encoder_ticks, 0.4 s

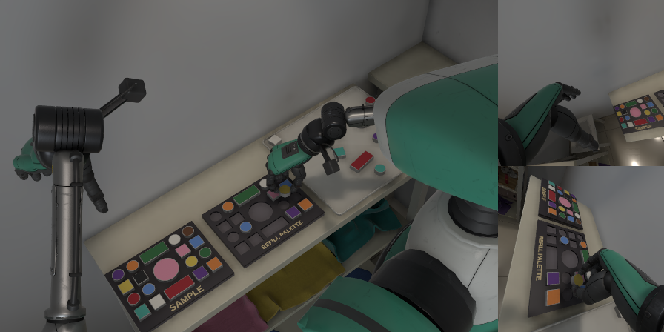R joints 33 52 -52 103 59 -46 -7, 471 -161 52, 1 0 -100, 70 71 1, 12, tips 16 28 124, 15 65 125, 7 44 63, -10 43 56, -22 42 51. L joints 94 61 -56 106 74 -96 40, 499 262 470, 0 0 -100, -100 0 0, 96, tips 15 12 123, 21 -106 124, 4 -106 125, -13 -107 122, -28 -104 102. Torso joints 302. Base. Camera -58 442 1096, 47 -44 -77, -74 -67 -7
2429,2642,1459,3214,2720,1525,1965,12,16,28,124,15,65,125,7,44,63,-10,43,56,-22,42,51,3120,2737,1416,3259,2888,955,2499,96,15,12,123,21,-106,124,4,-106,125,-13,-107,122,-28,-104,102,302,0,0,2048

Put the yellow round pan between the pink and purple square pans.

2425,2622,1443,3204,2718,1533,1937,0,16,38,122,17,56,122,7,44,63,-10,43,56,-21,42,51,3120,2737,1416,3260,2888,955,2499,96,15,12,123,21,-106,124,4,-106,125,-13,-107,122,-28,-104,102,302,0,0,2048
